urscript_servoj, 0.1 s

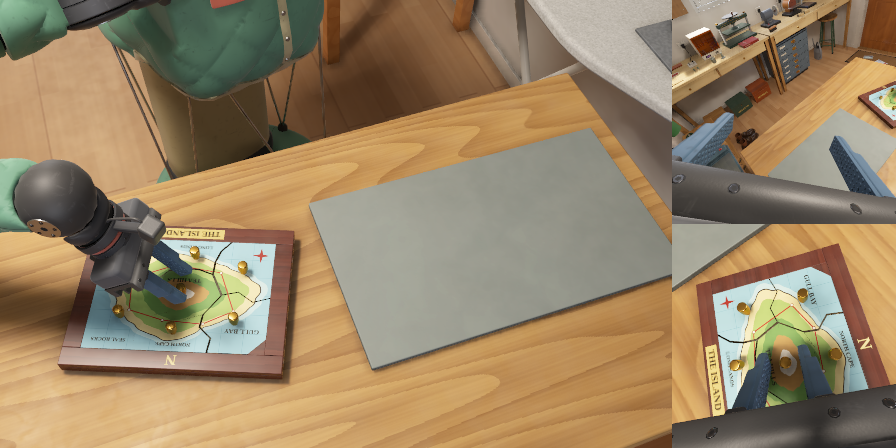R joints 126 89 -118 136 -82 64 -5, 553 -361 56, 33 40 -85, 78 -63 0, 32. L joints 91 57 -44 110 -81 71 -18, 717 245 461, 58 -67 -47, -81 -42 -40, 110. Torso joints 481. Camera 1066 -466 913, -46 32 -83, 57 82 0
servoj([2.1969, 1.5578, -2.0634, 2.3765, -1.4328, 1.1085, -0.0793]) # right
rq_move(180) # right
servoj([1.5890, 0.9962, -0.7736, 1.9203, -1.4134, 1.2406, -0.3104]) # left
rq_move(0) # left
set_torso([0.481])

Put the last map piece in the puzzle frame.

servoj([2.2210, 1.5377, -2.0041, 2.3512, -1.3671, 1.1603, -0.0777]) # right
